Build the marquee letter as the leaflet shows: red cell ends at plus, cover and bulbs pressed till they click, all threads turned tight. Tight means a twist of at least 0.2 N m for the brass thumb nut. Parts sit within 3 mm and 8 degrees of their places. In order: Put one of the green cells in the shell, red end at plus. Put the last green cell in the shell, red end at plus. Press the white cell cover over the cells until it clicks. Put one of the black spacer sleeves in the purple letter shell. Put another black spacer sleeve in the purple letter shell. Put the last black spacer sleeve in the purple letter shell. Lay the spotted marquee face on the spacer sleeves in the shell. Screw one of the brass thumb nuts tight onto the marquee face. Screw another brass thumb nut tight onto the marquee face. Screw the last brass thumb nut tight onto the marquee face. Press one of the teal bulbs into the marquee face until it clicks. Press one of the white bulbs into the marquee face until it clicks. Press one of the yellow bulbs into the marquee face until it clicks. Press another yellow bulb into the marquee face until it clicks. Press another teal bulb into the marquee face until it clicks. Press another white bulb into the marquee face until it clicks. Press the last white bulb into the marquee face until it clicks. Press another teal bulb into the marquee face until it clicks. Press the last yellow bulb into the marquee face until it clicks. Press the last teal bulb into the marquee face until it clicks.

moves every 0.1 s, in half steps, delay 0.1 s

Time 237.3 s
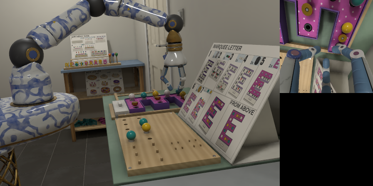C512 R530555526500600500599500484032t500476646i521512646m479512646e455465541

R405500414499480503500t500499501
R421500397499480503500
R439500383499480503500e495460451
R451502377498480501500e508474446
R461508374498480501500e521484441
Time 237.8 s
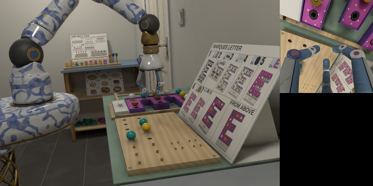C512 R507555503500600501600500502035t500474647i522513646m478513647e445449532

R466516371498480501500
R471524384498482501500
R475528405498486501500
R480524432498490501500
R488516459498494501500
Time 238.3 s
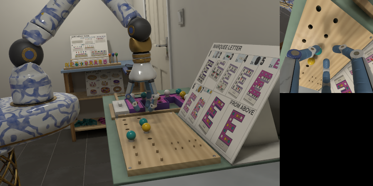C512 R499560472500600501598500519035t500474647i522513646m478513647e452447516

R494508480
hold
hold
R498498501
R500500500
